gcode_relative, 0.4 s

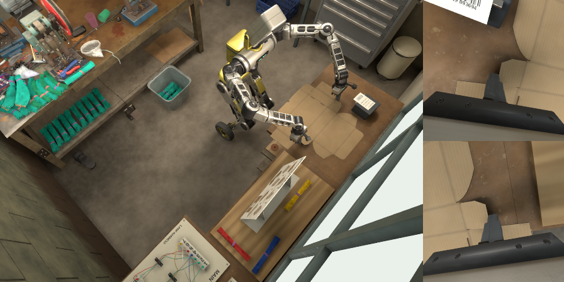R 600 -177 31, 28 6 -96, 3 -100 -5, 0. L 592 250 33, 28 -6 -96, 1 -100 6, 0. Base. Camera 792 -1040 1697, -33 27 -91, 71 70 -5

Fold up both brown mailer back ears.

T1 G91 G1 X-3.0 Y27.9 Z19.8 A14.1 B2.1 C-8.7 S0.1
T2 G91 G1 X-1.9 Y-29.0 Z19.8 A-14.3 B1.4 C8.8 S0.0
